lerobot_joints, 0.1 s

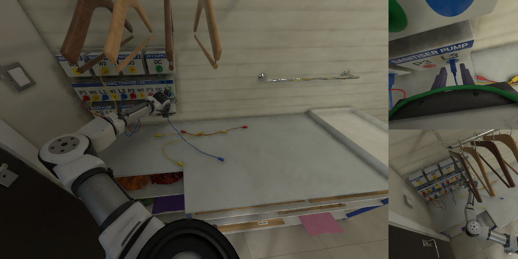R joints -54 100 96 91 -72 -53 -46, 932 84 145, 64 -1 -77, -1 -100 1, 32. Torso joints 571. Base. Camera 253 -9 609, 74 -8 -67, -11 -99 0
{"j1.pos": -54.1, "j2.pos": 99.7, "j3.pos": 95.9, "j4.pos": 90.7, "j5.pos": -72.2, "j6.pos": -52.7, "j7.pos": -46.0, "grip.pos": 29, "t1.pos": 570.7, "forward.pos": 0.0, "left.pos": 0.0, "turn_left.pos": 0.0}

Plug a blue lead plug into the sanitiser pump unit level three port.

{"j1.pos": -57.9, "j2.pos": 101.8, "j3.pos": 95.3, "j4.pos": 97.2, "j5.pos": -72.1, "j6.pos": -53.3, "j7.pos": -49.1, "grip.pos": 29, "t1.pos": 570.5, "forward.pos": 0.0, "left.pos": 0.0, "turn_left.pos": 0.0}
